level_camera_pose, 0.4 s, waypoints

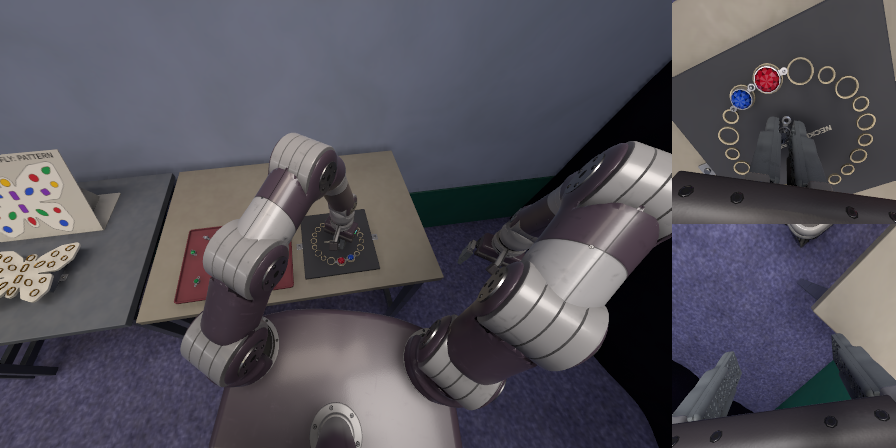R 416 653 284, 0 100 0, -87 0 49, 94. L 13 732 406, -2 100 0, -90 -1 44, 13. Base. Camera 791, 0 83 55, 100 0 0
R604663321500600500413500549094 L503683352498600500410499544013 B500500500

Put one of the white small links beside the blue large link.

L518686347499600500422499562009
